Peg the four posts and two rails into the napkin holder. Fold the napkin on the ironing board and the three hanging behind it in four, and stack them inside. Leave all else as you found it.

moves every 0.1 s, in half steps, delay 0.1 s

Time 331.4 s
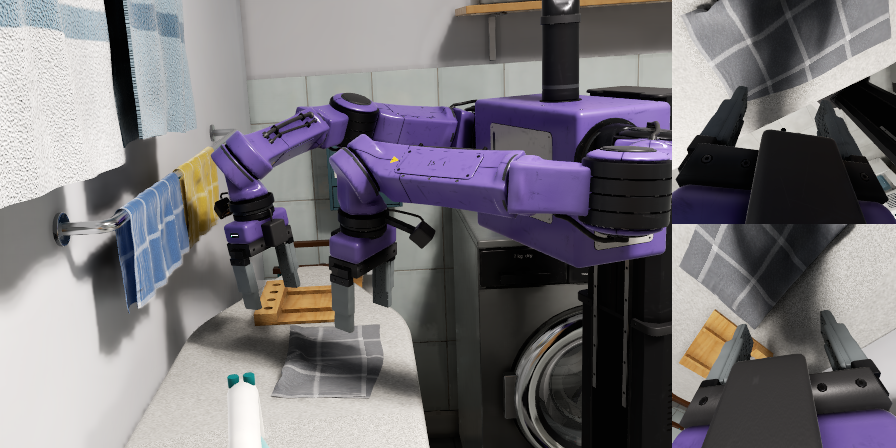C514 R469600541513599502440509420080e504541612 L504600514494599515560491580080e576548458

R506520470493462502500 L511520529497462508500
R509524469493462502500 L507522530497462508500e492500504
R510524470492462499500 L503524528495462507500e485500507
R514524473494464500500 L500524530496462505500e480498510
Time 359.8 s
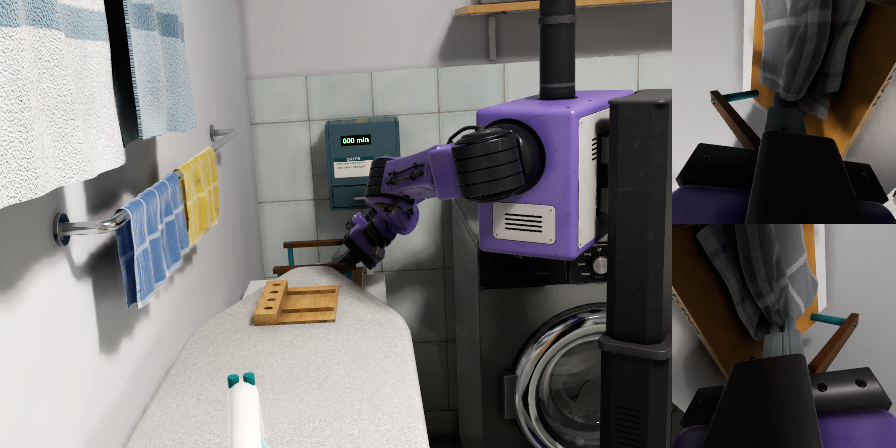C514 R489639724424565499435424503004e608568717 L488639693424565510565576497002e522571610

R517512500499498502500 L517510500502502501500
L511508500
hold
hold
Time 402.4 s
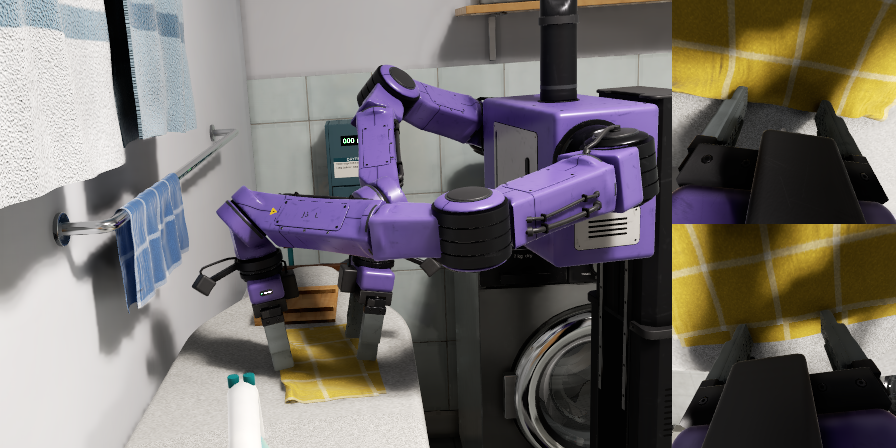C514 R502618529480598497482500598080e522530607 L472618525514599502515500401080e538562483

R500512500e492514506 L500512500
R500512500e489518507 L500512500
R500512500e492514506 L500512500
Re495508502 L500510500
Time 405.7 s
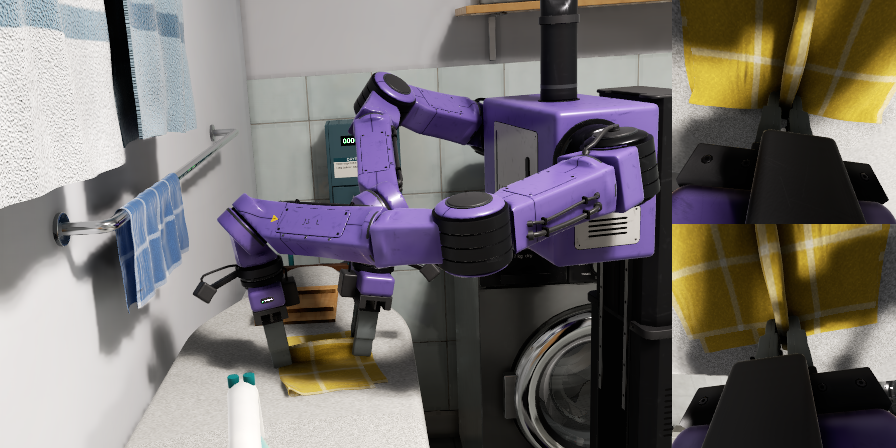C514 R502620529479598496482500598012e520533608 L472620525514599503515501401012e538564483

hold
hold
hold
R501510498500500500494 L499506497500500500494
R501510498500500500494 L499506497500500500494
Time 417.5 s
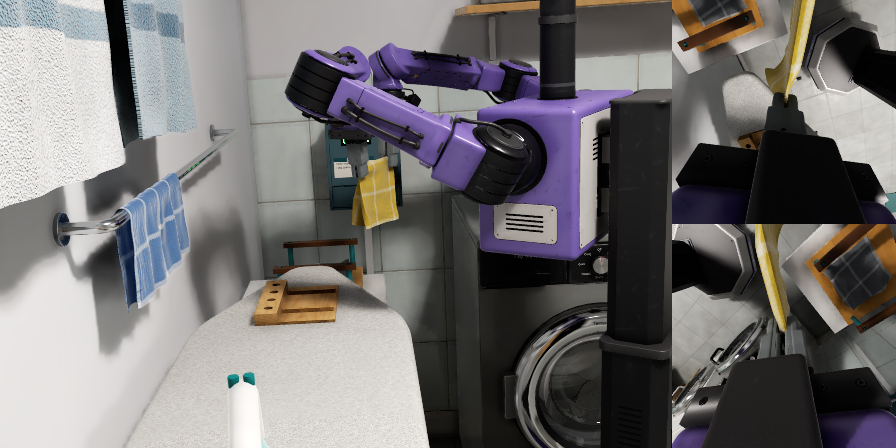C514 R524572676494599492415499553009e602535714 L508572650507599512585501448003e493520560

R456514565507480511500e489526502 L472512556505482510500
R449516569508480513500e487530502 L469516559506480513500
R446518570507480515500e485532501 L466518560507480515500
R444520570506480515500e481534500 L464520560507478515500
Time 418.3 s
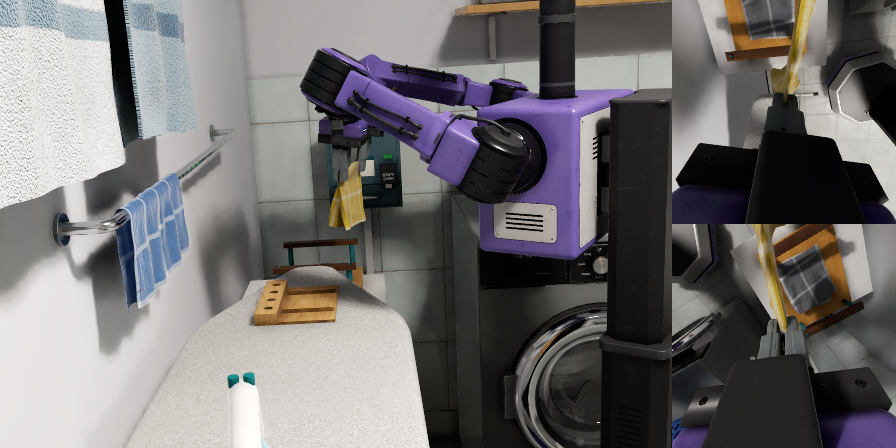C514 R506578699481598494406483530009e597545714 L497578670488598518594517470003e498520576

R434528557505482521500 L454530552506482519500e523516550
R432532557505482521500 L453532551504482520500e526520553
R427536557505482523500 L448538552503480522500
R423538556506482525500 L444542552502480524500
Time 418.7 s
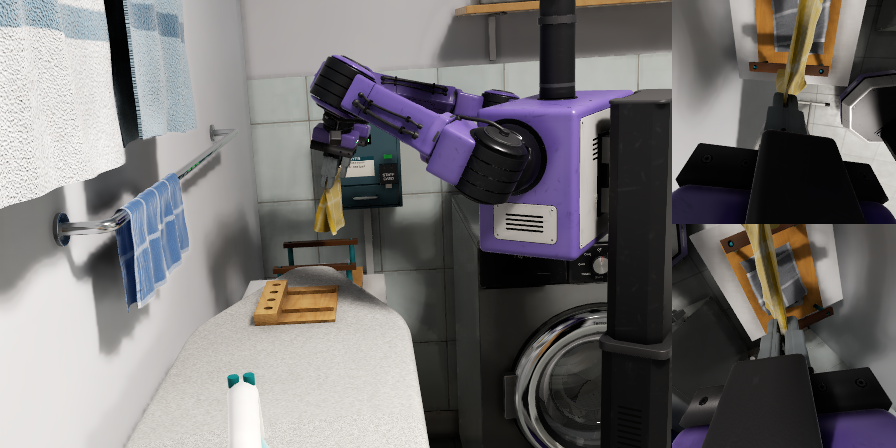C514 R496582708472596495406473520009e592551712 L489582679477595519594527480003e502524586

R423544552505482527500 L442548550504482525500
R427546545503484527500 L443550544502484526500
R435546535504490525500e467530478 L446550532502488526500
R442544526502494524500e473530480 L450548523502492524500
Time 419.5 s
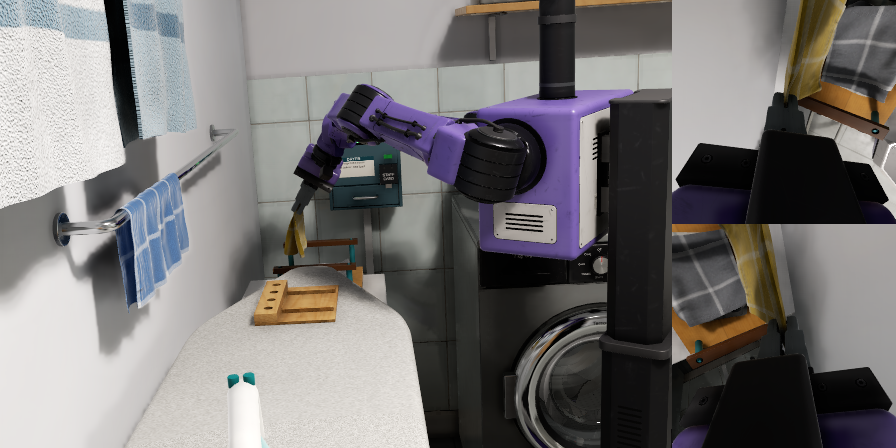C514 R472597723447584492415447504009e581562705 L470598692448584514585553496003e512538603

R468542506504502520500 L468548506500500519500
R473540503502502518500 L473544503500498517500
R480532502501502515500 L480536502501498515500
R487526502500502511500 L489528500500500513500
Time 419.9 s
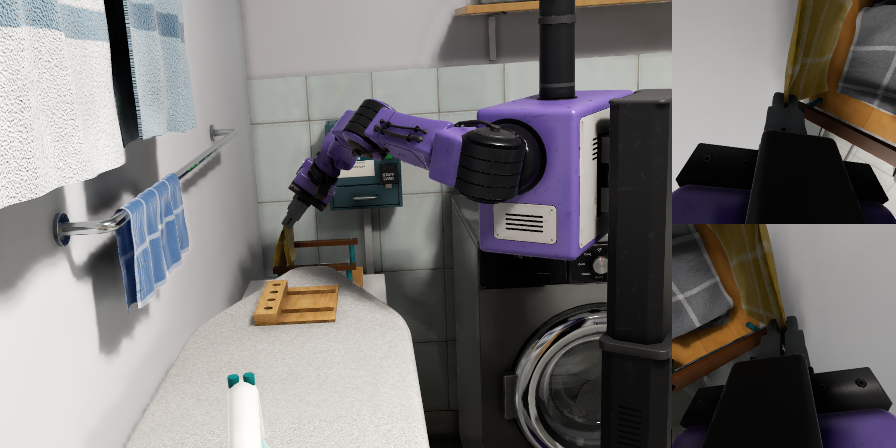C514 R465606724436576494424436503008e581567703 L463607694437576514577564496003e515545607

L494518500
R500508500501500503500
R500502500
hold
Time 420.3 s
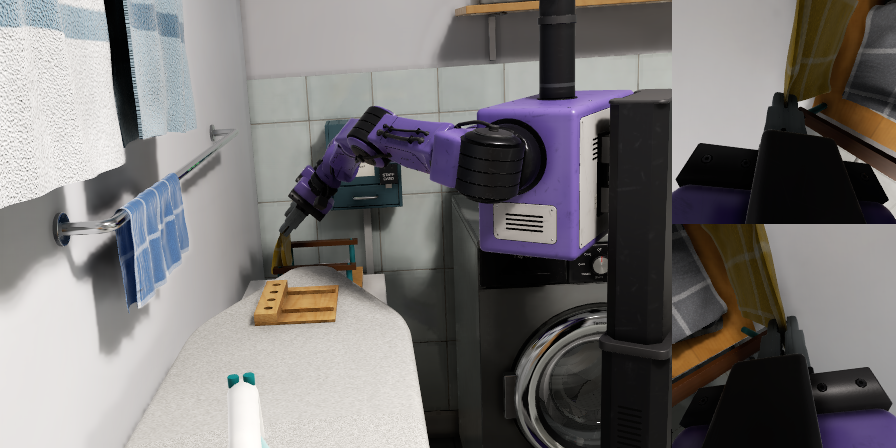C514 R463609724432573494427432504008e581569703 L462611694433573514573568496003e516548608

hold
hold
hold
hold
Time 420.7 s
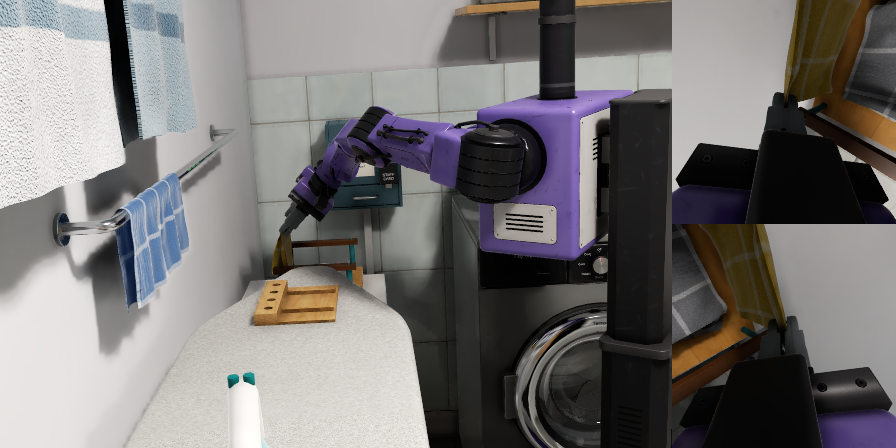C514 R463609724432573495427432503008e581570703 L462611694433573514573568496003e516548608

hold
hold
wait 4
R500506500 L500506500499500502500
R501512498501500503500 L501512498501498504500
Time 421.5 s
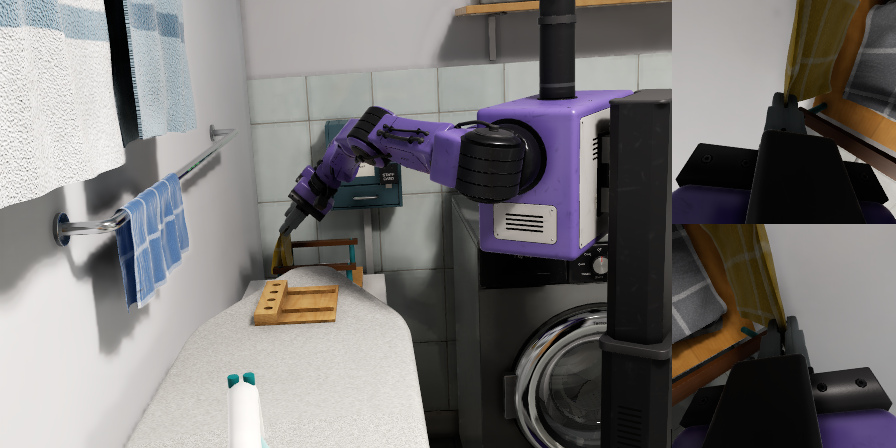C514 R463609724432573495427432503008e581570703 L462611694433573514573568496003e516548608

R503518499501500504500 L503520499500498506500
R504522499502502507500 L504524499500498506500
R506526500501502509500 L506528500500500506500e502520505
R509528499501502509500 L508528501499498508500
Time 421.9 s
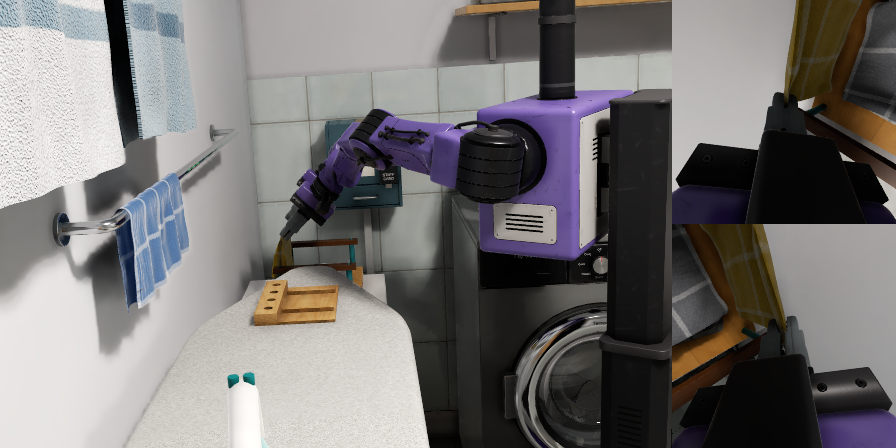C514 R463611724430571495429430503008e583571704 L462614694431571513571570497003e517550609

R511528500502502507500 L511530500
R511526500502502507500 L513528500498498506500
R517528500 L516528497498498506500
R520526498501500504500e516508510 L520528498498498506500e505518504
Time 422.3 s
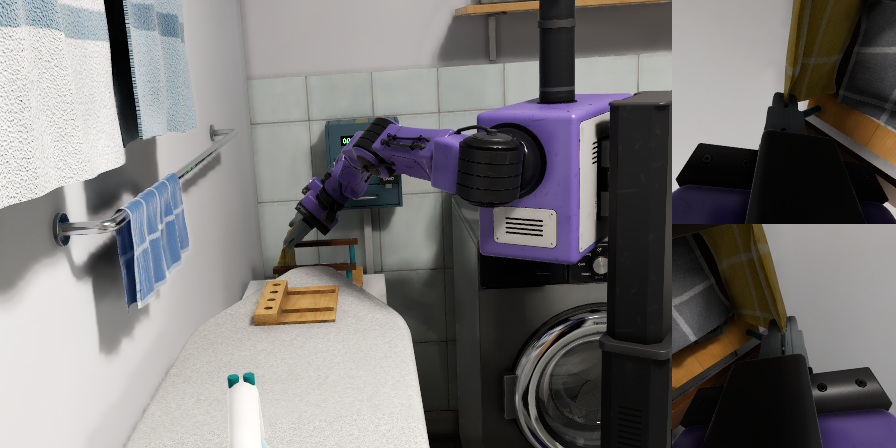C514 R465616724427568497432427503007e587576706 L464619694428568512568573497003e519554610

R524526498501500504500e529514508 L524528498e501518503
R524524498e533516507 L524528498499498504500e504518499
R528526497501502503500 L526528498e504518499
R528524499502502501500 L528526499e504514501
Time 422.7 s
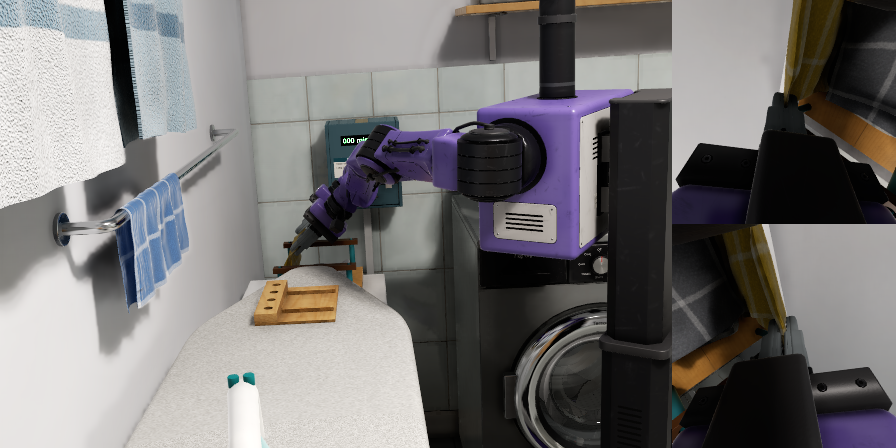C514 R469621724425566497434425503007e592578708 L467623694426566511566575497003e520557610

R530524500 L528526499e504510501
R530524498 L530526498e505514504
R530522498502502501500 L530524498497498501500e508518501
R532522499 L533524497e509516503
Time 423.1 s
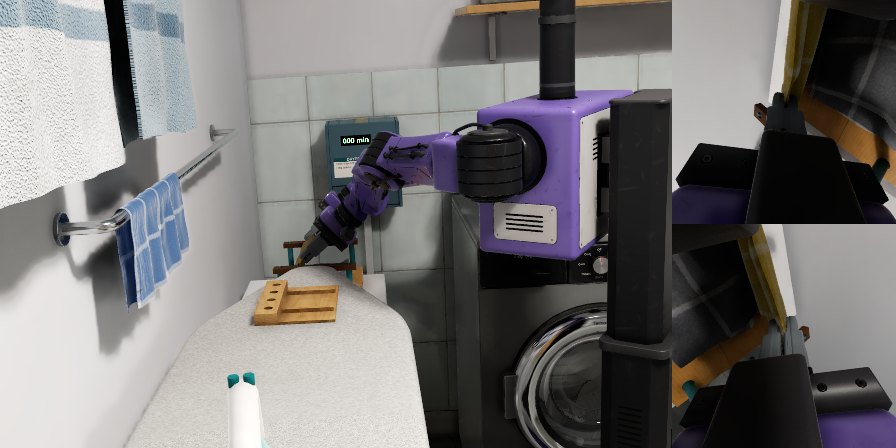C514 R474625724424566499434425503007e598580710 L473628694425566510566575497003e521560611

R533524497 L532524499e509512503
R532518499 L532522499
R532522499 L532522499
R530520498 L530520498e504508499
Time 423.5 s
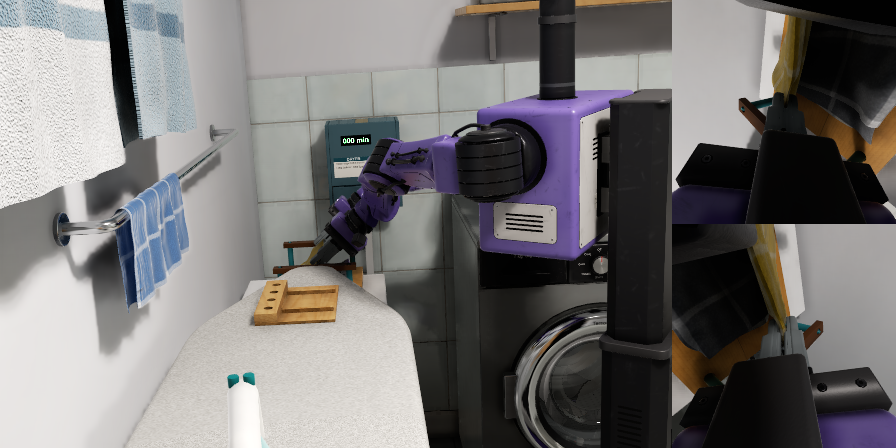C514 R480629724424565500435424503007e604582712 L479632693425565509565576496003e523563611

R530518498 L530520498e501514496
R532518499498498499500 L530520498e499522496
R530518498 L530520498502500501500e498522495
R530516500497498501500 L530518498
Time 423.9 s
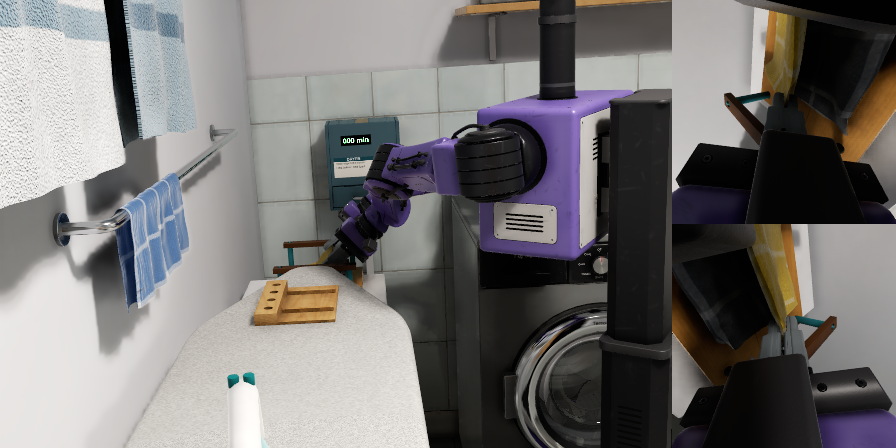C514 R486632723424565500435424503007e610582713 L485635693425566509565575496003e524566611

R528516499497498501500 L528518499501502503500
R526514498 L526516498
R522512499499498502500 L522514499e503512497
R517510500499498502500 L515510499502500501500e498512495
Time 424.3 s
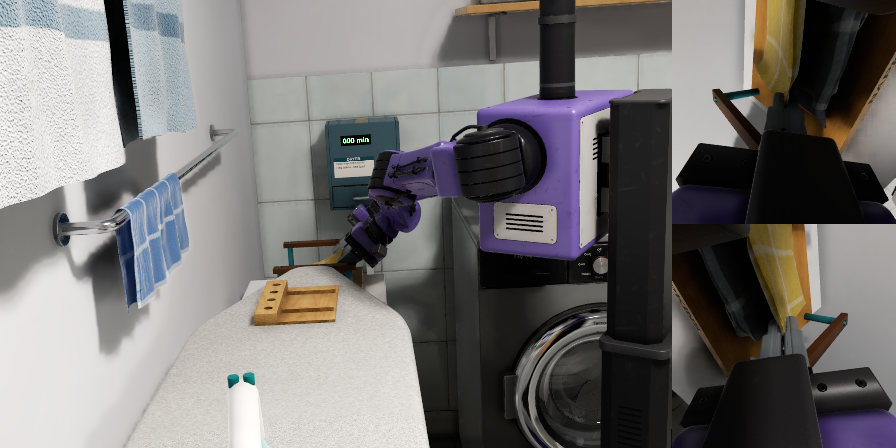C514 R491634723424565498435424503007e615582714 L490638693424565510565576496003e524568611

L509506499
hold
hold
hold
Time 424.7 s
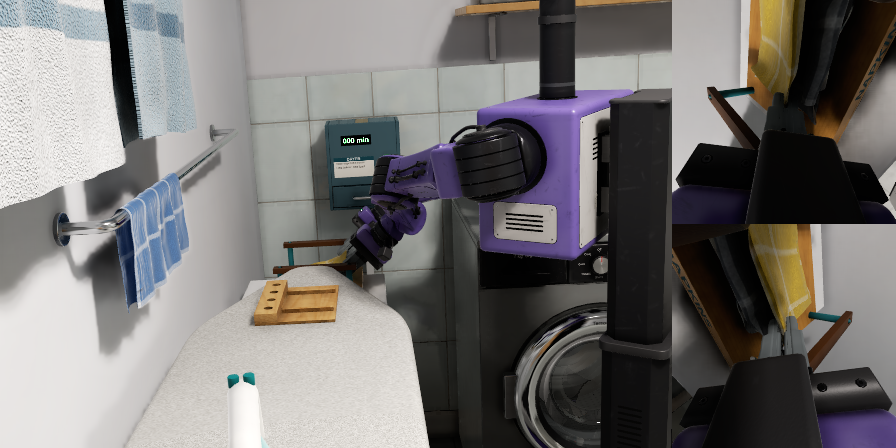C514 R493635723423564497436423503007e617583714 L492639693424564511564576497003e524570611

R498500499500500500509 L496500499500500500510
R496496499500500500518 L494498498500500500519
R494494500 L492494499
R494492500500500500509 L494492500500500500510
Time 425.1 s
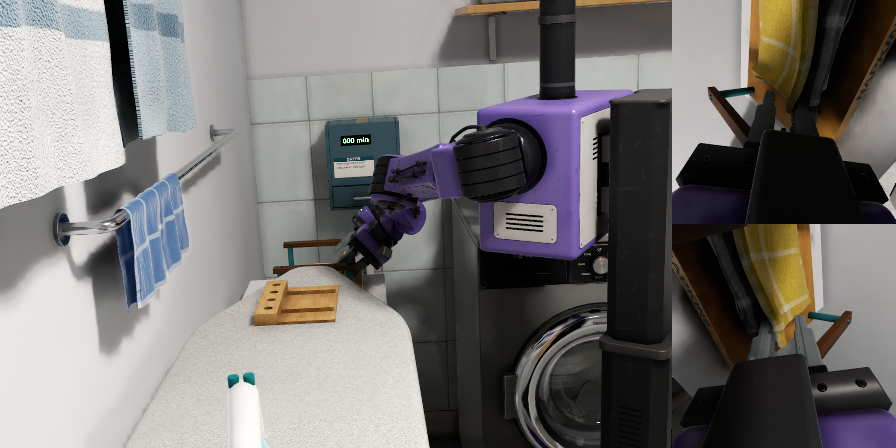C514 R493635723423564497436423503025e617582714 L492639693424564511564576497022e524570611

R494492500 L494490500
R496492501 L496492501
R498494499 L498494499
R503496499 L502496501
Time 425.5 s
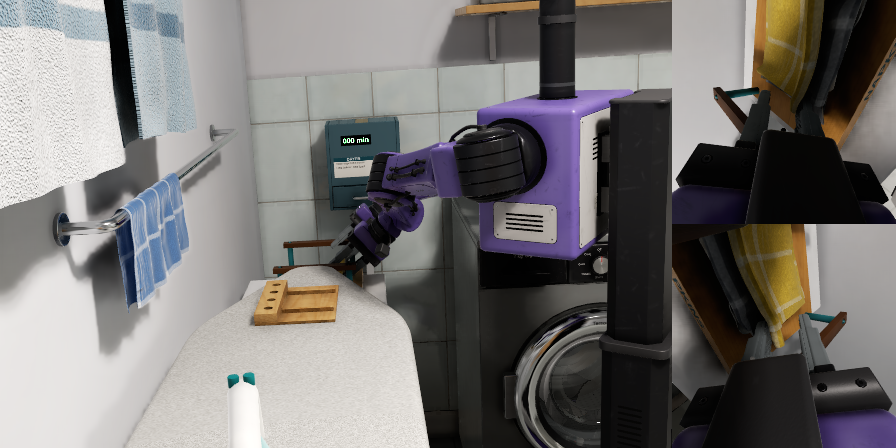C514 R492633723423564497436423503034e616582715 L491637693424564511564576497032e523569610

R509498499 L506496500
R513496500 L511496500
R515496499 L515494499
R515494499 L517494500
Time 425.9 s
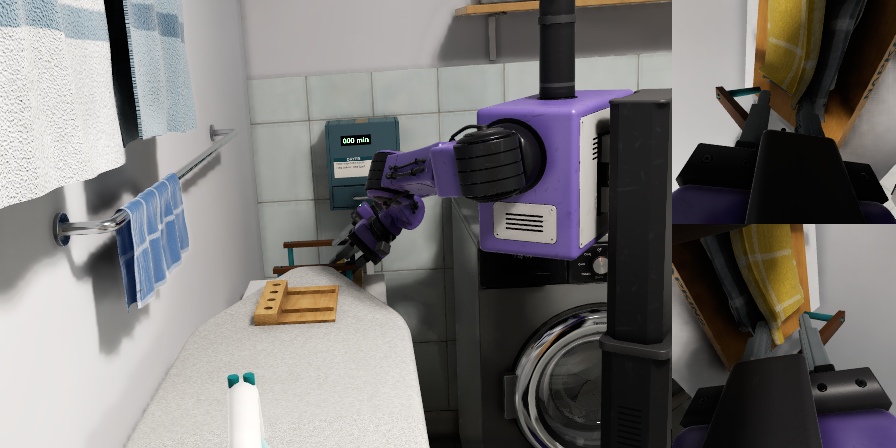C514 R493632723423564497436424503034e617581715 L491636693424564511564576497032e522568610

R524490498 L524490498
R530486498e534492505 L530488498
R537484496e540490506 L539484499
R537484498 L537484498
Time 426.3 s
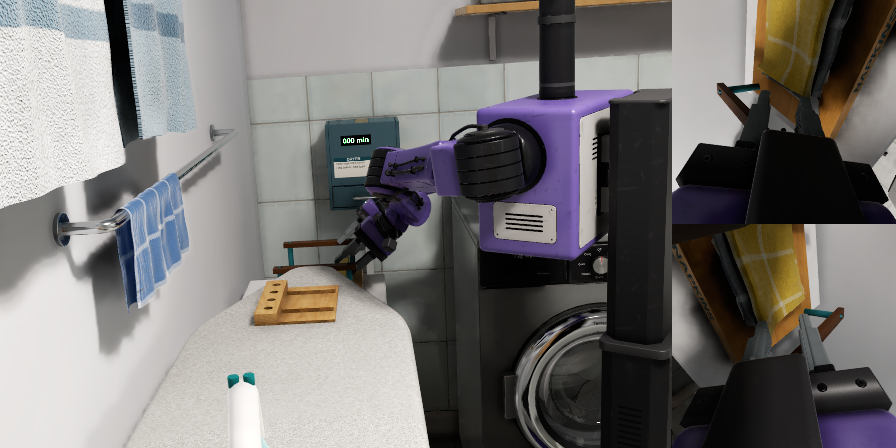C514 R497630723423564497436423503034e622580716 L496634692424564511564576497032e522566611

R526490498 L526490498
hold
hold
L500502500
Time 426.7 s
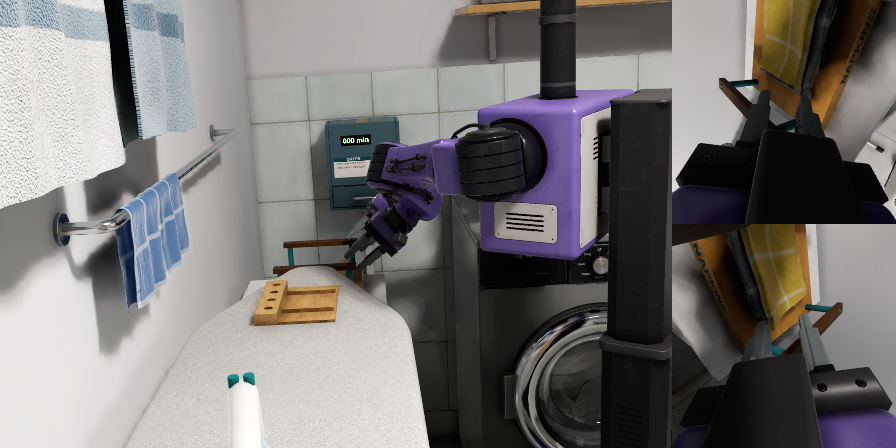C514 R502628722423564497436423503034e627578717 L501631692424564511564577497032e523564611

hold
R502498501 L503498499
R503488499 L503488499e492496497
R504474499 L503472499e488488498
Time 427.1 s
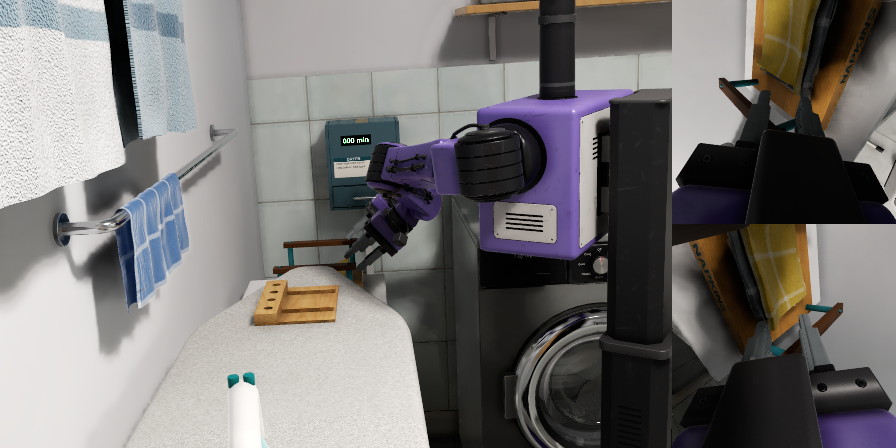C514 R502628722423564497436424503034e627578717 L501631692424564511564576497032e523564611

R505456498 L504454499499500502500e488476498
R507442498501502503500 L507438498499498502500e488466498
R507432498 L510430497
R507430498 L506426494497498501500
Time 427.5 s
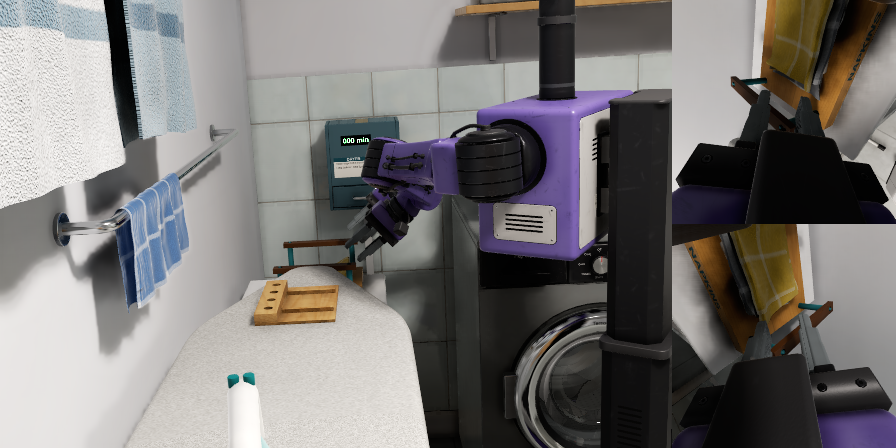C514 R503621722423564497436423503034e629575718 L502624692424564510564577497032e521561611

R503432497501502503500 L503428492
R500436494 L498430487499500504500e479458486
R498440487501506503500 L491434476499504504500
R499440478501510503506 L484436461499508504508
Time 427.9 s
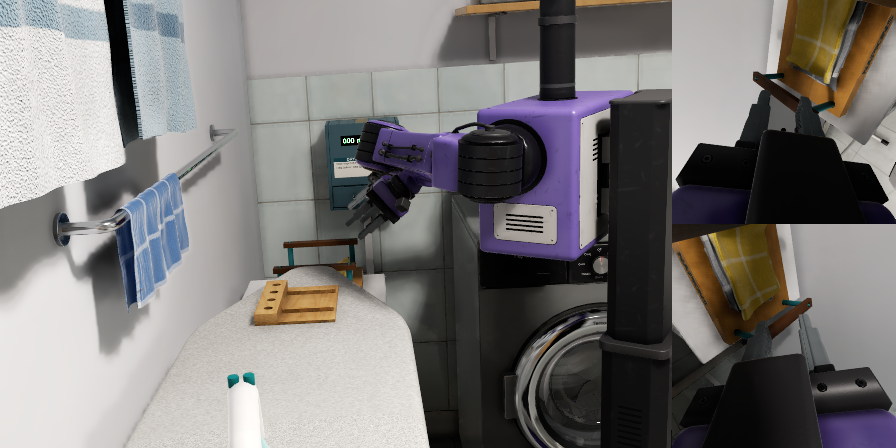C514 R504609722422563499437422503034e631571719 L503612691423563509563577497032e518553609

R498442470501516503500e499490502 L477438445499512502500
R497444461501518503500 L472440433499516502500e429444431
R497446454501522503500 L466442427499518502500e425450417
R496448450501522503500 L463446424499520504500e428456407
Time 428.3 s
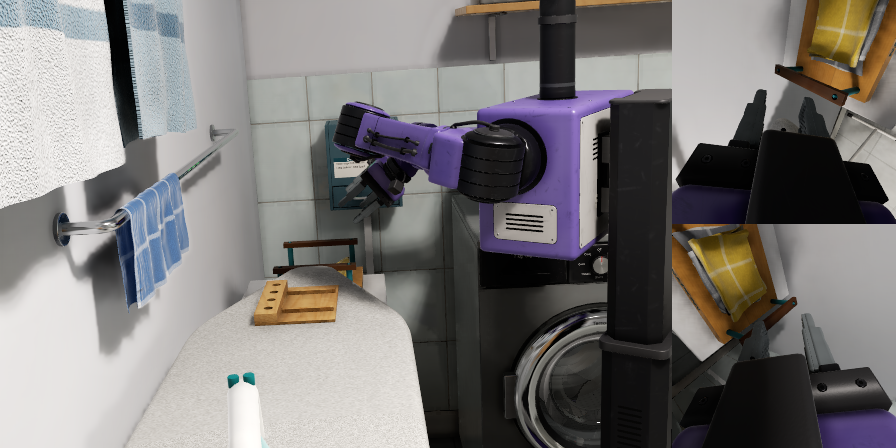C514 R504597717421562506439421508040e631568719 L499598682423562515561579492040e507543600

R497452448501522503500 L462450421499520504500e435462401
R498456446499522502500 L462456421499520502500e442470397
R496460444500522500500 L461458423499518502500e449478396
R497462442502522501500 L460460427499516502500e455486393
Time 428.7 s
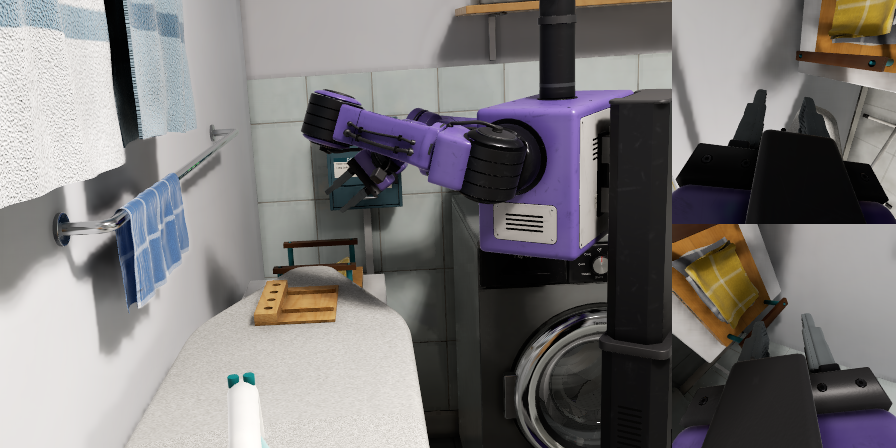C514 R504588709422560516442420515040e627568720 L494589670424560524559580485040e495536582

R494464437502520501500 L458462426499516502500
R493464434501520503500 L455464423499518502500
R493466430501520503500 L454464420499518502500
R492468425502522501500e416490486 L452466418499518502500e484512370
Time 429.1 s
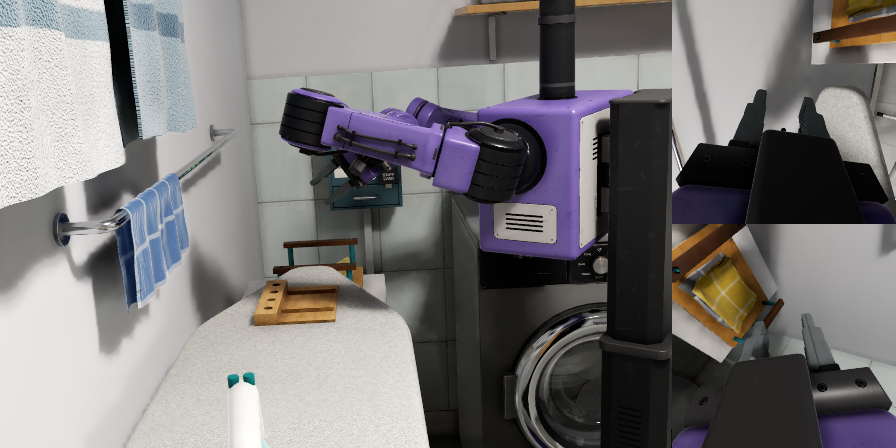C514 R503580697425559528445420523040e617566719 L485580654427560534555580477040e487534562

R491468423502522501500e406488478 L450466417499518502500e492522364
R490470418502522501500e400482470 L447470416499518502500
R488472413502522501500e397476462 L444472413499518502500
R488474411502524501500e394468453 L445474413499520502500
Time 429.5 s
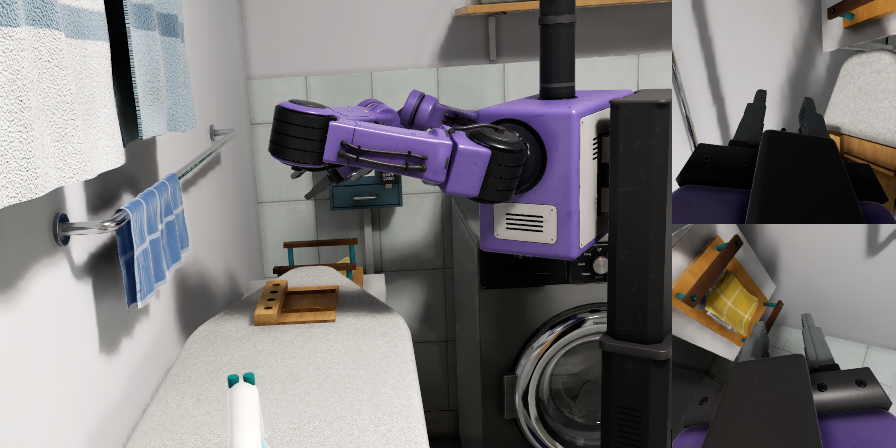C514 R501574683429558539449419529040e601564716 L476574639431559542551581471040e486537537

R488478411502524501500e395462442 L447478416501520504500
R489482416502522501500e407458440 L449480421501518503500
R490486426502516501500e424458444 L457486434499514502500
R492490444500512500500e446462454 L466490450499510502500
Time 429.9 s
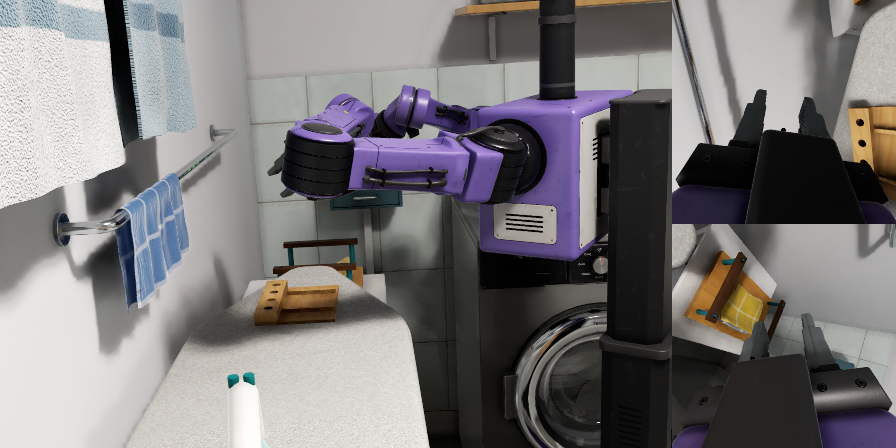C514 R499569666435558549454418535040e582558706 L466569623436558551546582465040e492544513

R496496469500508500500e469478472 L482494473499506502500
L493500489
hold
hold
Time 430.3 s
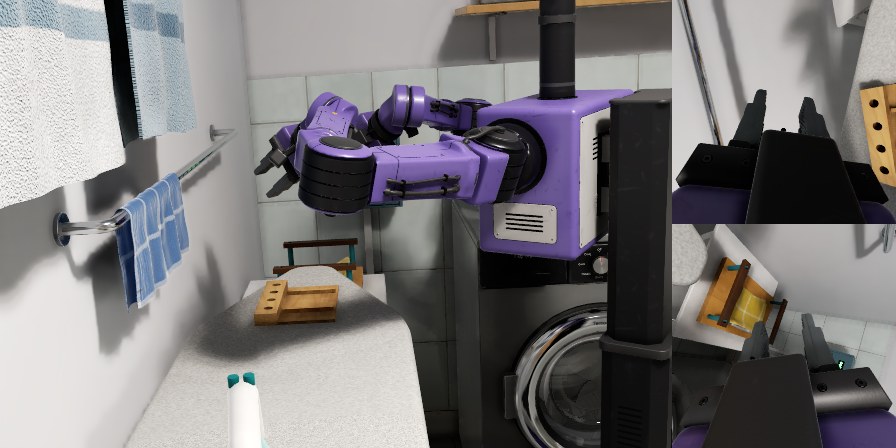C514 R498567658438557554457418537040e575554700 L462567616438557554543582463040e498547504

hold
hold
B500500506
B500500516
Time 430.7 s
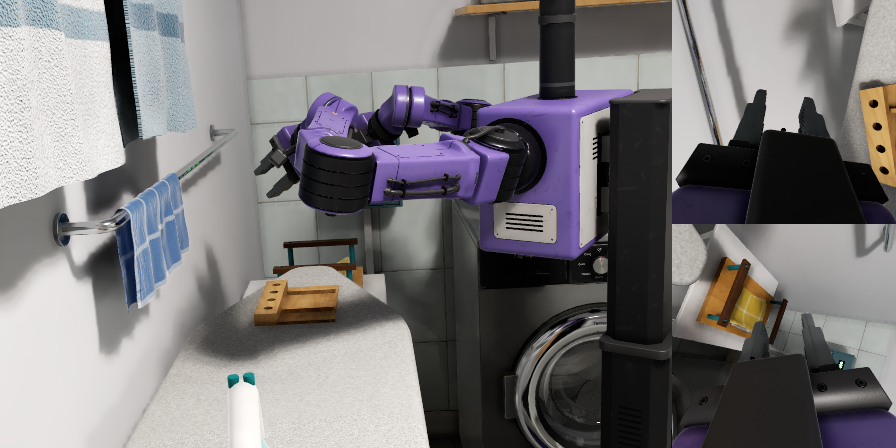C514 R498568659438557553457418537040e575554700 L462568617438557553543582463040e498547504

B500500529
R499502496 L499502497 B500500541
L498502495 B500500552
B500500561
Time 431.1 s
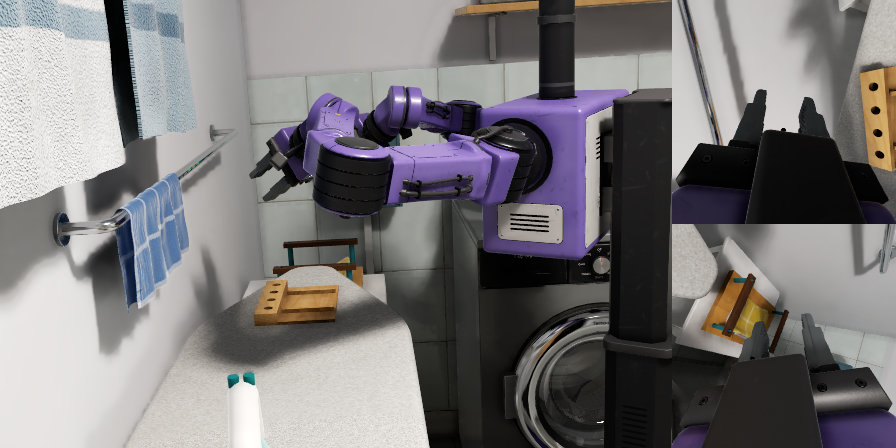C514 R493568651434557549454418534040e567554697 L460568606434557549546582466040e504547496

L501502496 B500500567
B500500573
B500500577
R501502498 B500500580
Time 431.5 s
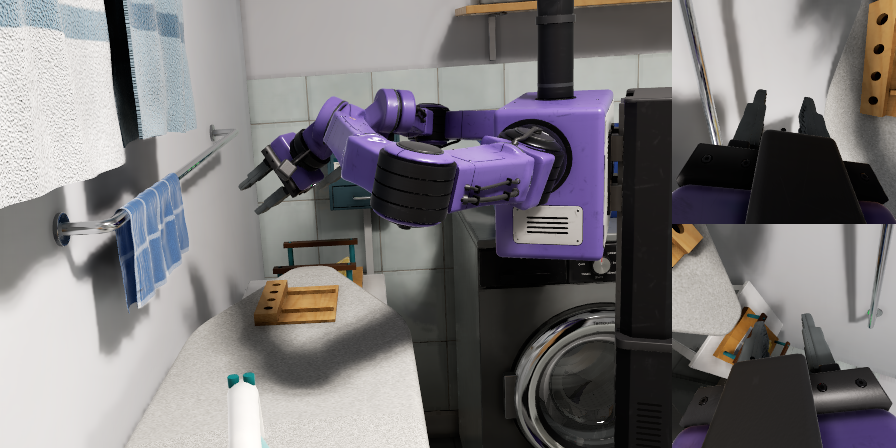C514 R483568628426557535448418525040e546554688 L459568577426557535552582475040e524547478

L501502498 B500500580
B500500579
R500500500 B500500575
B500500570
